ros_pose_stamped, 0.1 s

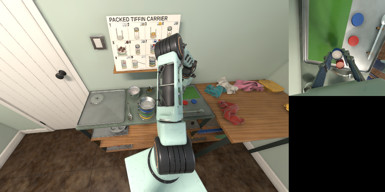R 444 -379 74, 0 0 -100, -98 -20 0, 40. Base. Head -20 48. Camera -5 108 689, 63 -23 -74, -34 -94 0
pose: {position: {x: 0.4442, y: -0.3790, z: 0.0742}, orientation: {x: 0.774, y: -0.634, z: 0.001, w: 0.000}}
gripper: {position: 0.0395}
base: {forward: 0.0000, left: 0.0000, turn_left: 0.000}
head: {pan: -0.349, tilt: 0.839}

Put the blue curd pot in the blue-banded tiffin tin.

pose: {position: {x: 0.4229, y: -0.3500, z: 0.1092}, orientation: {x: 0.813, y: -0.582, z: -0.003, w: 0.001}}
gripper: {position: 0.0339}
